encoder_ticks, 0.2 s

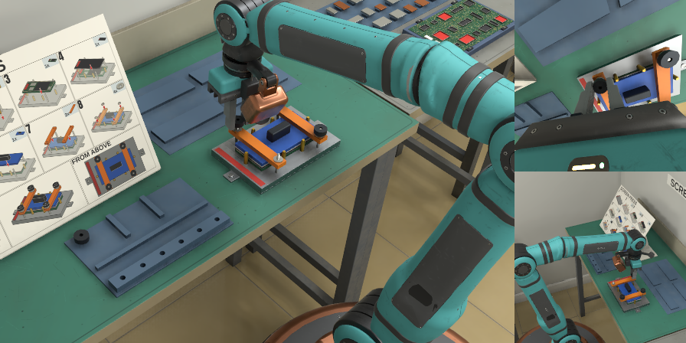R joints -11 -19 121 0 77 -167, 452 74 67, 1 0 -100, -4 -100 0, 23. Camera -451 742 984, 57 -46 -68, -58 -81 6
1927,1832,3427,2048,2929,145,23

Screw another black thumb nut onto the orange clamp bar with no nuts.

1927,1833,3431,2048,2924,145,17
